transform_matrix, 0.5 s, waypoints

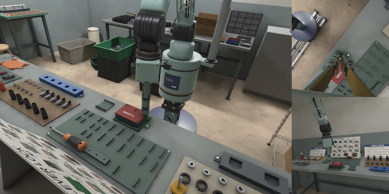R 716 121 914, 0 0 -100, 87 50 0, 7. Base. Camera 1242 420 1386, -72 -41 -56, -52 85 5
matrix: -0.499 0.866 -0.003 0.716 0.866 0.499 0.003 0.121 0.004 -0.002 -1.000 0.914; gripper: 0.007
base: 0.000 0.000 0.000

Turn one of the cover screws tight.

matrix: 0.273 0.962 0.000 0.716 0.962 -0.273 0.002 0.121 0.002 0.000 -1.000 0.914; gripper: 0.000
